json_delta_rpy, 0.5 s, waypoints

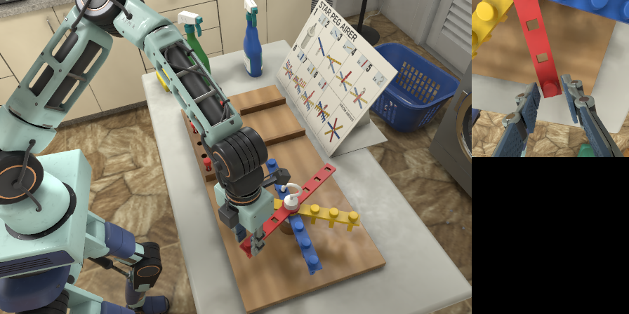R 458 -139 135, 0 0 -100, 56 -83 0, 34. Base. Camera 419 -509 843, 6 65 -76, 98 -18 -8

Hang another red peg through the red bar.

{"arm": {"position": {"x": -3.0, "y": 13.7, "z": 35.3}, "rotation": {"roll": 0.0, "pitch": 0.0, "yaw": 5.0}, "grip": 0.26}, "base": {"forward": 0.0, "left": 0.1, "turn_left": 0.0}}
